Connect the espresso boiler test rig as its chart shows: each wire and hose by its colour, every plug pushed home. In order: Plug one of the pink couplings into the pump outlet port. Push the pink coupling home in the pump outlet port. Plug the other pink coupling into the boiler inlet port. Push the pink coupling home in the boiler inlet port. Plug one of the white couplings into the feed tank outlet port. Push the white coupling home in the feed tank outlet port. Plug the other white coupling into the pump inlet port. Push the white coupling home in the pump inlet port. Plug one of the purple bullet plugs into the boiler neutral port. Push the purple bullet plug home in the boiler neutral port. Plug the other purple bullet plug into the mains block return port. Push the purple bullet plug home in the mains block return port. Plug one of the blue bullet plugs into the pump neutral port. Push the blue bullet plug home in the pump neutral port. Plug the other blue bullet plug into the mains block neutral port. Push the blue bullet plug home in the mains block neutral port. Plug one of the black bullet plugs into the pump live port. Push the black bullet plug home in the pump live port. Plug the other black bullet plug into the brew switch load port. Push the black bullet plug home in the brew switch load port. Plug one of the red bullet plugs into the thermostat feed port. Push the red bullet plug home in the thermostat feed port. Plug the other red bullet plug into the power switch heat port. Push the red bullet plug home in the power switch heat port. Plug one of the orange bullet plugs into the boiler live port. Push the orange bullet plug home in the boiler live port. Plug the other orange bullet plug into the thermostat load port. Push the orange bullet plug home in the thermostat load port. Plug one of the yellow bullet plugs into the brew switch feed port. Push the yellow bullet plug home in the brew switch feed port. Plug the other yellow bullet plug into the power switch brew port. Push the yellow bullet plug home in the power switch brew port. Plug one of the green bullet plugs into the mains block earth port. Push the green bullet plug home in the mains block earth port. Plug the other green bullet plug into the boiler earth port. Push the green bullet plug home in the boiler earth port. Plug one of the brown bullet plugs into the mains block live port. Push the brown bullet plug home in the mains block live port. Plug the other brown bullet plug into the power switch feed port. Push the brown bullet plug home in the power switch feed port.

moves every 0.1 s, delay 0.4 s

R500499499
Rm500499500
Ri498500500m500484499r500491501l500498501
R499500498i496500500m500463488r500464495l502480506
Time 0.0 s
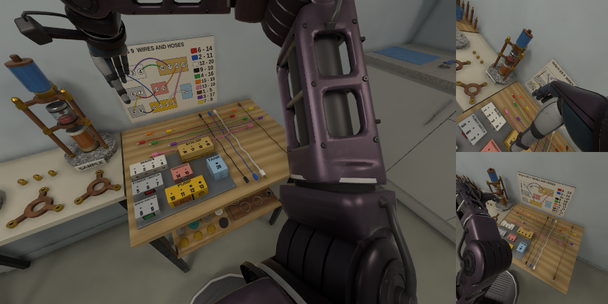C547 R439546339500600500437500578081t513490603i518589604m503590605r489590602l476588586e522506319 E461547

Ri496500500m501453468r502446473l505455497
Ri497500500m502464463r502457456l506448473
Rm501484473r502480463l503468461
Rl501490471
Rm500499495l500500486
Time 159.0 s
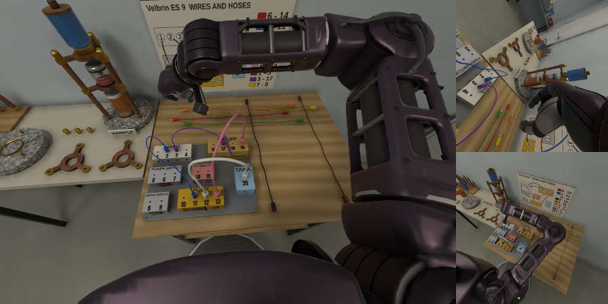C558 R471574340507588548401500514016t512520604i513559605m506537562r492534556l482533550e558535314 E495557

R531534535507496499500
R530536533506496499500
R530538533506496500500
R529538532505495500500
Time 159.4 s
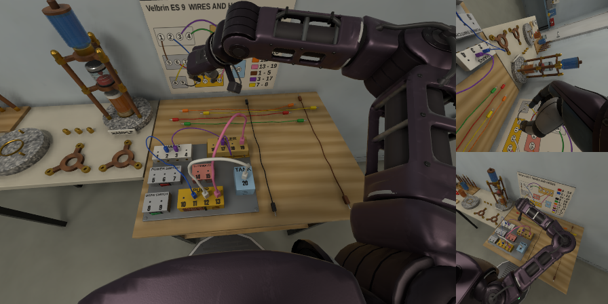C558 R485573357506582557401500510016t512520604i513559605m506537562r492534556l482533550e569538311 E495557

R529540532505495500500
R529540532504495500500
R528539532504495500500
R527538531503494500500
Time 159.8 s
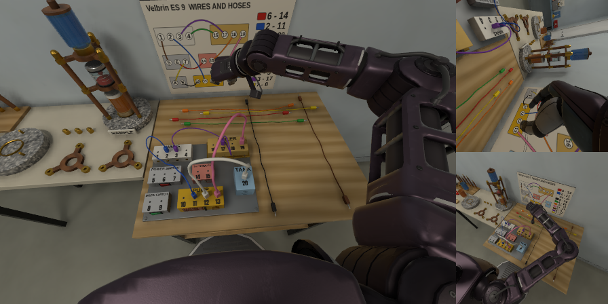C558 R497586370503578563400500505016t512520604i513559605m506537562r492534556l482533550e576548309 E495557

R524535528503494499500
R522531524503495499500
R518527520502496499500
R515524516501496500500
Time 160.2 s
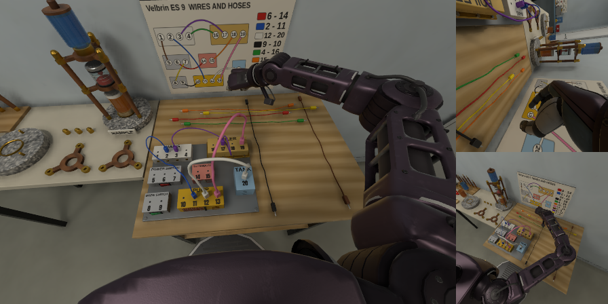C558 R508601383498574567400500498016t512520604i513559605m506537562r492534556l482533550e577558308 E495557

R510521511501497500500
R505518506
R502510502
hold
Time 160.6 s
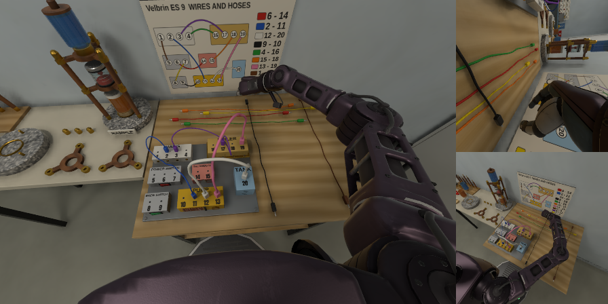C558 R516613392494573568400500492016t512520604i513559605m506537562r492534556l482533550e571570309 E495557

R500500499
hold
hold
R498506499t500501500
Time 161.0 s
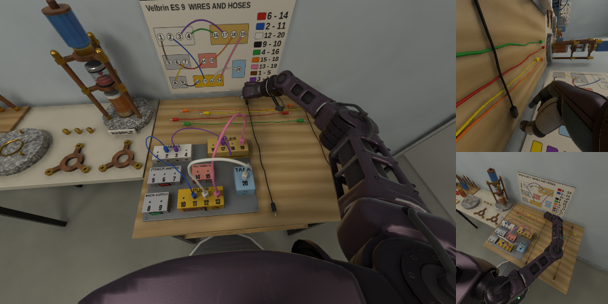C558 R520621397492572569401500488016t512520604i513559605m506537562r492534556l482533550e566575309 E495557

R498513499
R498517498500501500500
R498513499
R499508499
hold
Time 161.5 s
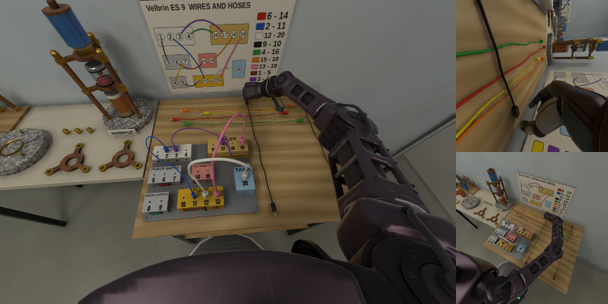C558 R520621397492572569401500489016t512520604i513559605m506537562r492534556l482533550e565575309 E495557

hold
hold
Rt500505500i500496500
hold
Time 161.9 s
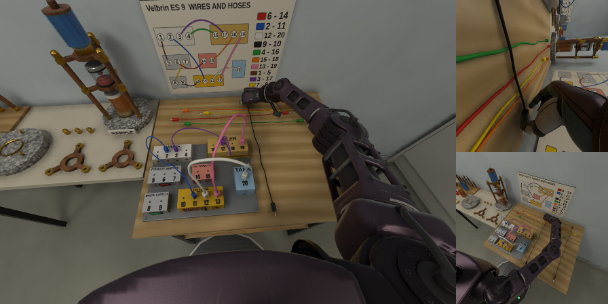C558 R520627397492572569401500489015t512520604i513559605m506537562r492534556l482533550e563579309 E495557

Ri500496500
Rt500504500i500496500
Rt500504500i500496500
Rt500504500i500496500
Rt500504500i500495500
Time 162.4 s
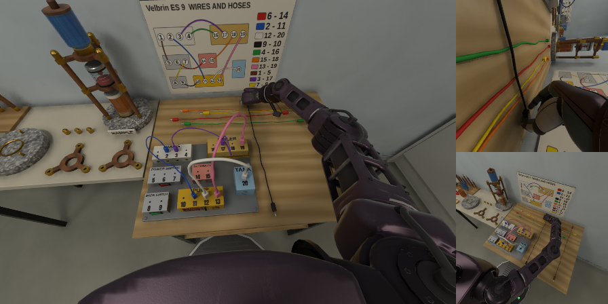C558 R520628397493572569401500489009t513524604i513556605m506537562r492534556l482533550e563579309 E495557

Rt500504500i500495500
Rt500503499i500497499
Rt501509497i501492497m500500499r500500498l500500499
Rt501514495i502487495m500500497l501500498
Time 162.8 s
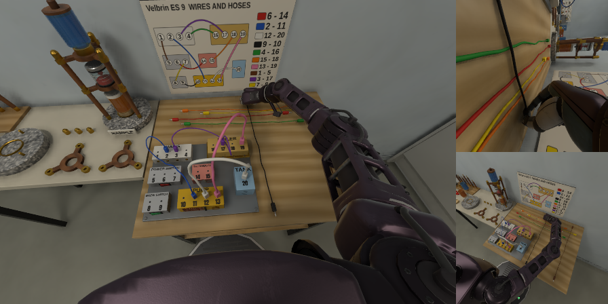C558 R520628397493572569401500489004t513528605i513552605m506537562r492534556l482533550e563579309 E495557

Rt501515494i502486494r500500497
Rt502515494i503485494m500500497l501500498
Rt502515495m500500497r500500498l500500498
R499500499r500500498l500500498
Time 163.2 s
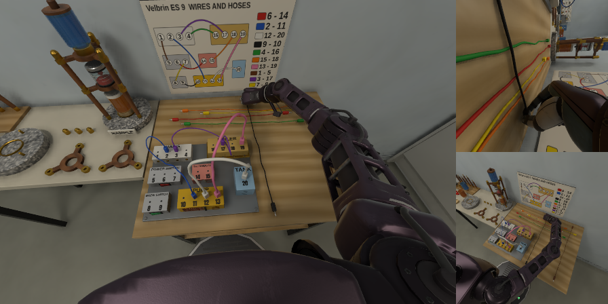C558 R520628397493572569401500489001t513530604i513550605m506537561r492534555l482533549e563579309 E495557

Rm500500497r500500498l500500498
hold
Rm500500498r500500498l500501498
Rm500500498r500500498
